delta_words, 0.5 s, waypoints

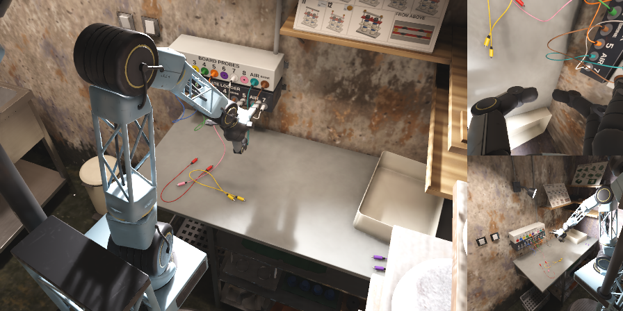R 30 938 1016, 30 82 49, 18 -55 81, 24, tips 0 -25 158, 30 125 157, 0 23 160, -30 122 159. Base. Camera 1239, -1 72 70, 100 2 0

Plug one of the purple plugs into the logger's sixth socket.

R right 83 down 44 near 72 tipnear 7 cw 30 tipleft 4 close 1t500500500i500500500m500501500r500503497
